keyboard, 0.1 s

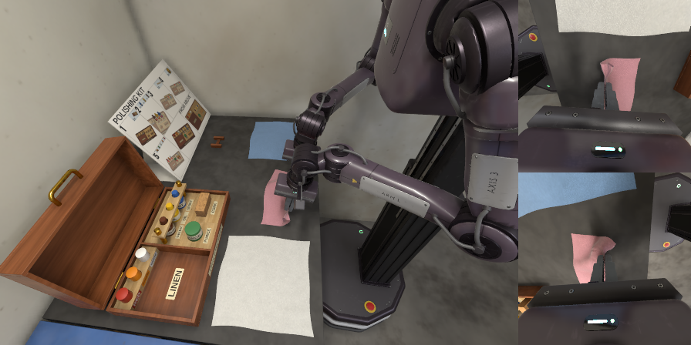R 89 643 578, -16 99 2, 96 16 -21, 2. L 59 644 441, -16 99 4, -96 -16 21, 2. Base. Camera 1508, -4 74 67, 100 5 0

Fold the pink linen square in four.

R> d1 f1 s1 l1 z2 L> d1 f1 l2 x1
